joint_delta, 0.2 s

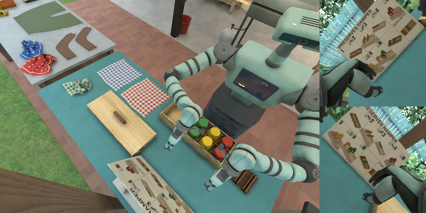R joints 67 41 -48 98 69 -103 94, 596 -119 928, 3 0 -100, 100 -5 3, 29, tips 12 18 105, 18 60 106, 3 60 105. L joints 67 38 -46 95 67 -101 86, 605 107 927, 3 -1 -100, -100 4 -3, 28, tips 12 -19 105, 18 -60 105, 4 -60 105. Torso joints 220. Base. Camera 856 -31 1646, -44 -33 -83, -68 73 7

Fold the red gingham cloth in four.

R500500500500500501499499t500500500i500500500m500500500 L500500500499500500500501t500500499i500500500m500500500 B489462500
